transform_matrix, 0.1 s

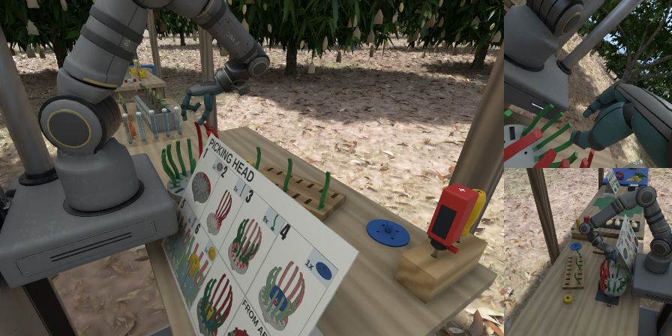R 297 123 264, -30 14 -94, -86 38 34, 15, tips 13 20 104, 12 59 106, 6 36 61. Base. Camera 89 -560 479, 44 77 -46, 87 -49 0
matrix: -0.408 -0.860 -0.305 0.297 -0.913 0.383 0.142 0.123 -0.005 0.336 -0.942 0.264; gripper: 0.015; thumb: 0.013 0.020 0.104; index: 0.012 0.059 0.106; middle: 0.006 0.036 0.061
base: 0.000 0.000 0.000

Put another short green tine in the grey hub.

matrix: -0.702 -0.672 -0.235 0.339 -0.712 0.660 0.239 0.101 -0.005 0.335 -0.942 0.272; middle: 0.006 0.036 0.063
